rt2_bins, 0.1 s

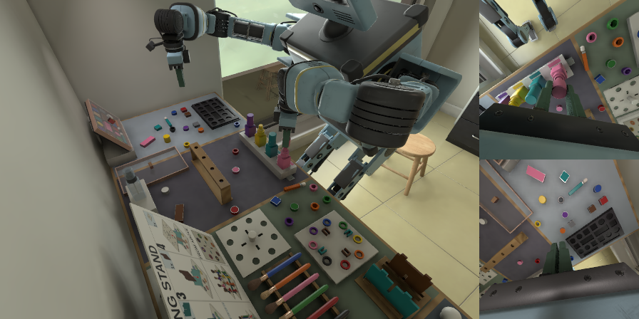R 549 -298 235, 0 1 -100, -34 -94 -1, 4. L 326 80 144, 0 0 -100, 64 77 0, 26. Base. Camera 728 602 666, -30 -67 -68, -90 43 -3

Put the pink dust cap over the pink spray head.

0 128 128 128 128 128 128 239 128 128 124 128 128 128 213 128 128 128
